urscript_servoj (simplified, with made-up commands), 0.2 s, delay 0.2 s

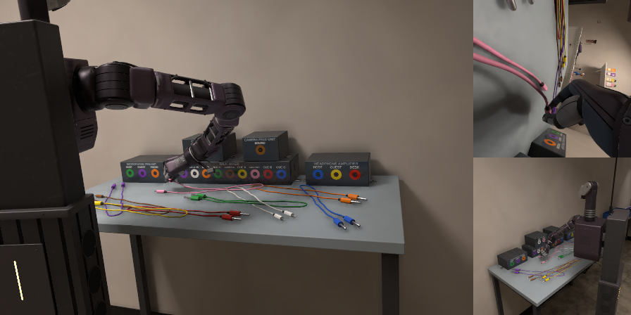R joints 73 56 -110 87 -19 41 8, 482 -145 39, 59 50 -63, -65 76 -1, 1, tips 12 30 105, 13 50 106, 5 37 55, -8 33 50, -18 33 45. Torso joints 645. Base. Camera -847 -544 363, 98 11 -19, 10 -99 -8
servoj([1.2788, 0.9733, -1.9116, 1.5151, -0.3242, 0.7216, 0.1374])
rq_move(253)
set_thumb([0.012, 0.030, 0.105])
set_index([0.013, 0.050, 0.106])
set_middle([0.005, 0.037, 0.055])
set_ring([-0.008, 0.033, 0.050])
set_little([-0.018, 0.033, 0.045])
set_torso([0.645])
set_base([0.000, 0.000, 0.0000])

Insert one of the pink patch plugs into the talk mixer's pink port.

servoj([1.2880, 0.9769, -1.9131, 1.5237, -0.3275, 0.7221, 0.1460])
rq_move(255)
set_thumb([0.013, 0.039, 0.102])
set_index([0.014, 0.041, 0.103])
set_middle([0.005, 0.037, 0.054])
set_ring([-0.008, 0.034, 0.048])
set_little([-0.018, 0.034, 0.044])
set_base([0.000, 0.000, 0.0001])
